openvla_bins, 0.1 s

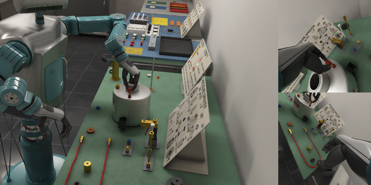R -297 148 1008, -6 88 48, 94 -11 33, 40, tips 15 19 124, 21 74 125, 4 74 125. L -42 -25 1397, -6 89 45, -90 -24 36, 6, tips 15 -32 124, 16 -62 125, 7 -45 63. Base. Camera 868, 6 -88 -48

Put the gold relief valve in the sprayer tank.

128 128 128 128 128 128 105 128 128 128 128 128 128 128 128 128 128 128 128 128 128 128 0 128 128 128 128 128 128 128 128 128 128 128 128
